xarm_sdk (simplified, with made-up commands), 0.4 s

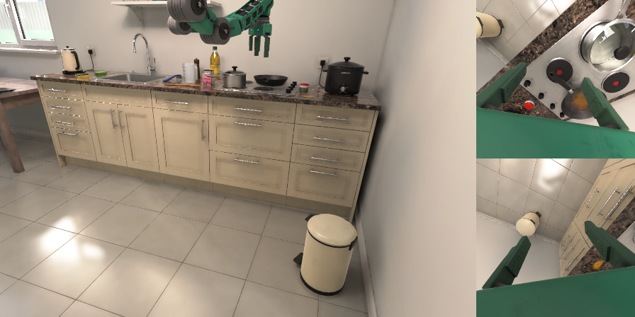R 327 -39 1189, 0 0 -100, 0 100 0, 104. L 476 374 1193, 0 0 -100, 0 100 0, 104. Base. Camera -326 -1375 1271, 34 84 -41, 93 -36 2
right.set_servo_cartesian([327.0, -38.7, 1188.7, -180.0, -0.1, 180.0])
right.set_gripper_position(850)
left.set_servo_cartesian([476.4, 374.3, 1193.4, -179.9, 0.1, 180.0])
left.set_gripper_position(850)
base.move(0.0, 0.0, 0.0)

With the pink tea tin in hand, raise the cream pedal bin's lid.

right.set_servo_cartesian([327.4, -38.9, 1188.9, -180.1, 0.0, 180.0])
left.set_servo_cartesian([476.8, 374.1, 1193.4, -180.0, 0.0, 180.0])
base.move(1.5, 10.0, 9.2)
